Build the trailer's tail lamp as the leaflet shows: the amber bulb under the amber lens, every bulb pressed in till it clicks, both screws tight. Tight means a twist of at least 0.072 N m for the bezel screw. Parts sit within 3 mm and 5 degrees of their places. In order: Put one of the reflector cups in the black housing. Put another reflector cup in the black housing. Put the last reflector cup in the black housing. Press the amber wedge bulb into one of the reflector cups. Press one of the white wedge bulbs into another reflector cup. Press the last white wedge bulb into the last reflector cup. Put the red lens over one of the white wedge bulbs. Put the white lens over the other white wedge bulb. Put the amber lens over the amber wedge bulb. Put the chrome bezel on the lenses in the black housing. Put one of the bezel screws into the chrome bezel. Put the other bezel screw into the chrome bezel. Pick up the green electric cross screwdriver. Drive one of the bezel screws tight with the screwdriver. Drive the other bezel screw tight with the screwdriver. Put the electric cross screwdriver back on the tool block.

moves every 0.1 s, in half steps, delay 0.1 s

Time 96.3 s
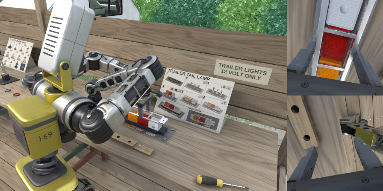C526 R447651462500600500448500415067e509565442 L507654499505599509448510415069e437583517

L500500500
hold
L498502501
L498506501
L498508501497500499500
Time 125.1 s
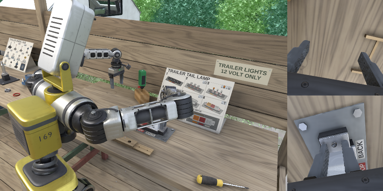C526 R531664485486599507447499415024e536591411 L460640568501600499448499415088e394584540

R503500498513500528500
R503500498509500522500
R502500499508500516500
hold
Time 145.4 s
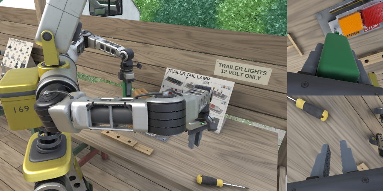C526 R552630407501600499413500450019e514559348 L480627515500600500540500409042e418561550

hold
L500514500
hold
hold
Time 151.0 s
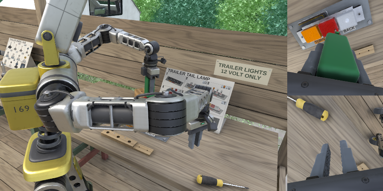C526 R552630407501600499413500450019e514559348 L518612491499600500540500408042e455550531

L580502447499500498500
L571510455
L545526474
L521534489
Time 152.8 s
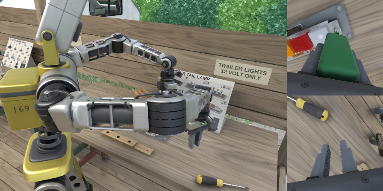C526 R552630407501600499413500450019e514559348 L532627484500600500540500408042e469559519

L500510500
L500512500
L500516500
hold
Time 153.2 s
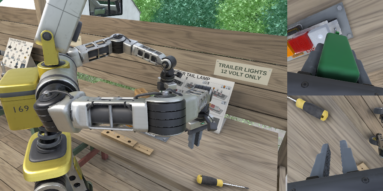C526 R552630407501600499413500450019e514559348 L531627484500600500540500408042e469559519

L501518502
hold
hold
hold
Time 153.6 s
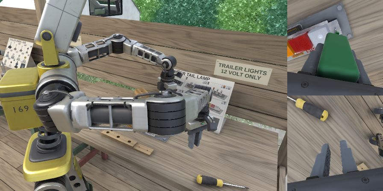C526 R552630407501600499413500450019e514559348 L532627484500600499540500408042e469559519

hold
L500518500
hold
hold
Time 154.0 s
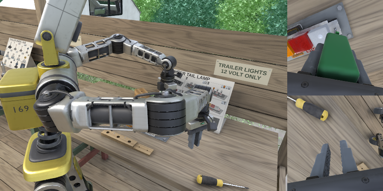C526 R552630407501600499413500450019e514559348 L532628484500600500540500408042e470559519

L499518503
hold
L500518500
L500518500
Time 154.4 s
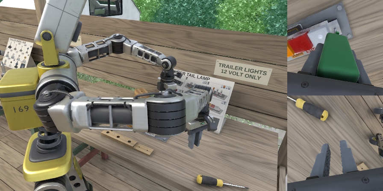C526 R552630407501600499413500450019e514559348 L531628484500600499540499408042e469560519

hold
hold
L501518502
hold
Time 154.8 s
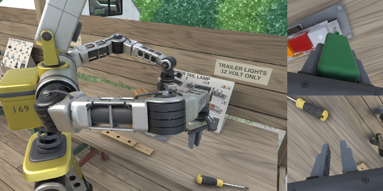C526 R552630407501600499413500450019e514559348 L532628484500600500540500408042e470560519

hold
L500518500
hold
hold
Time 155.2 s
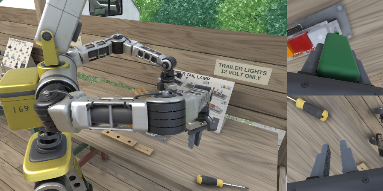C526 R552630407501600499413500450019e514559348 L532628484500600500540500408042e470560519

L499518503
hold
L500518500
L500518500
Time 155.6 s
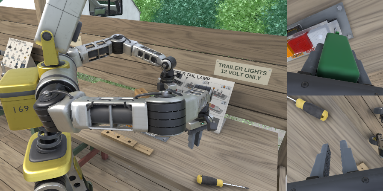C526 R552630407501600499413500450019e514559348 L531628484500600500540500408042e469560519

hold
hold
hold
hold
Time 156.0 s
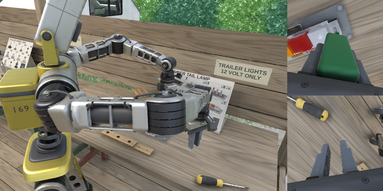C526 R552630407501600499413500450019e514559348 L531628484500600500541500409042e470560519

hold
L500518500
hold
L500520500
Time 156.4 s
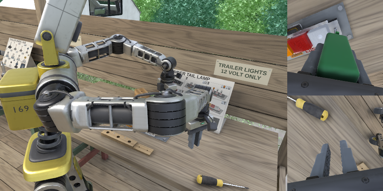C526 R552630407501600499413500450019e514559348 L532628484500600499543500409042e470560519

hold
hold
L498494501
L499468506
L493434526
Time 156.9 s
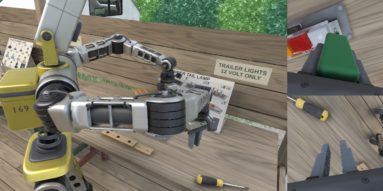C526 R552630407501600499413500451019e514559348 L531628484500600499542499409042e469560519

L485402552
L476390586
L493554467498498501500
L514602432
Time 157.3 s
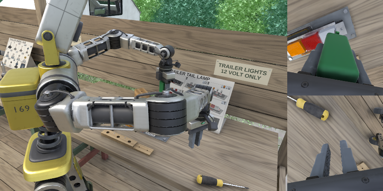C526 R551629407501600499413501450019e514559348 L528615495502600499541499409042e465557524

R508508497
hold
L496494500
R499500503 L500486500
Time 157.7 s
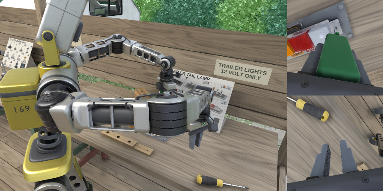C526 R552630407501600499413500450019e514559348 L530628486500600497542497409042e468560521

R502502499 L502466496
L498438501
L495418510
L489424535
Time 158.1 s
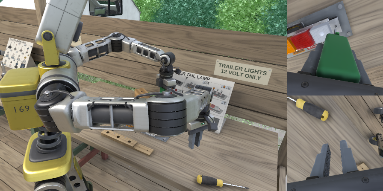C526 R552630407501600499413500450019e514559348 L530619486501600497542497409042e466555522

L479452568
L472478591500500500500
R499500503 L470490599e449496546
L470492599502502499500
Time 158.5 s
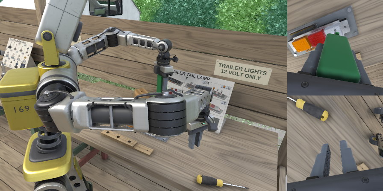C526 R552630407501600499413500450019e514559348 L525610501501600497542497409042e457553531

L470492599
R499498498 L470492599
L469492602
R500500500 L470492599503500501500
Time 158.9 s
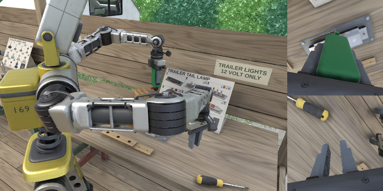C526 R552630407501600499413500450019e514559348 L519609522502600498541497409042e446554538

L470492599
L470492599
L470492599
L470492599e476500510
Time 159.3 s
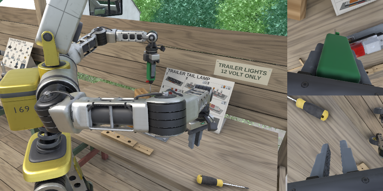C526 R552630407501600499413500450019e514559348 L512607543501600498541498409042e439556543

L470492599
L472490598502502499500
L470492599
L472496595
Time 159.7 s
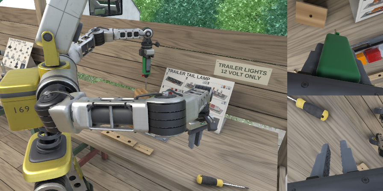C526 R552630407501600499413500450019e514560348 L506606565501600499540498408042e437557544

L474502587503500501500
L481514564
L491528534
L497530511
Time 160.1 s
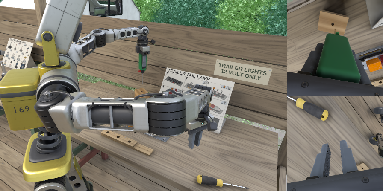C526 R552630407501600499413500450019e514560348 L501608581501600499540499408042e439560543

hold
hold
hold
hold
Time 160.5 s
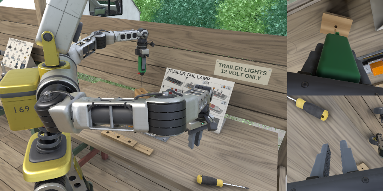C526 R552630407501600499413500450019e514560348 L501611582501600500540499408042e439560544

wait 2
L502498499
hold
L501498497
hold
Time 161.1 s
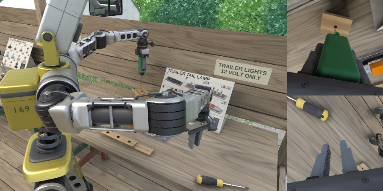C526 R552630407501600499413500450019e514560348 L501611581501600500540499408042e439560544

hold
L503518501
L503538501
L503542501
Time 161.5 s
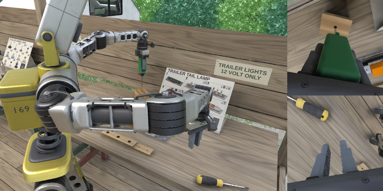C526 R552630407501600499413500450019e514560348 L502615581501600500540499408042e439562544

L500534500
L500530500
L500534500
L500544500
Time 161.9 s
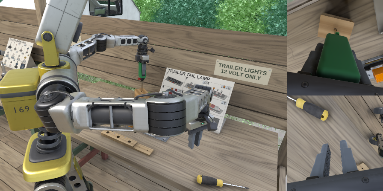C526 R552630407501600499413500450019e514560348 L502624582501600500540499408042e439565544

L502552499
L500550500
L500542500
L500524500
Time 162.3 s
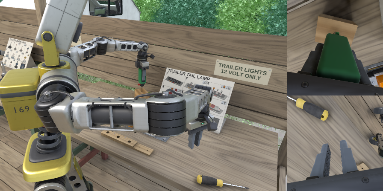C526 R552630407501600499413500450019e514560348 L502634581501600500540499408042e440570544

hold
hold
L500498500500500500520
hold
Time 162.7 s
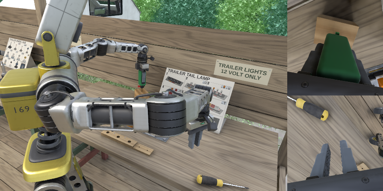C526 R552630407501600499413500450019e514560348 L502635582501600500540499408044e440571544

hold
hold
hold
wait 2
L500478500
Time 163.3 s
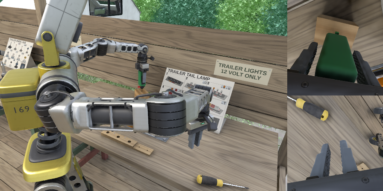C526 R552630407501600499413500450019e514560348 L502635581501600500540499408062e440571544

L500454500
L500428500
L499412498
L490404495e486452500
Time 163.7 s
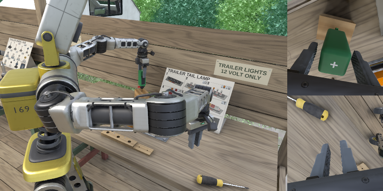C526 R552630407501600499413500450019e514560348 L502621581501600500540499408062e439565544

L476406492
L454422486
L439442482
L443460481
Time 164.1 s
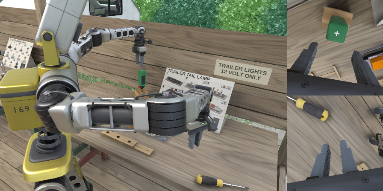C526 R552630407501600499413500450019e514559348 L493604579501600500540499408062e428557547

L460472485
R501500497 L480486491
hold
R501500502 L500500500
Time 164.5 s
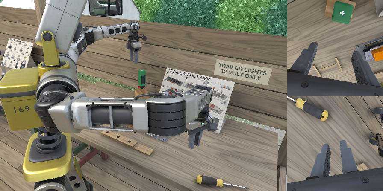C526 R552630407501600499413500451019e514559348 L488600577501600500540499408062e422557548

hold
hold
hold
hold
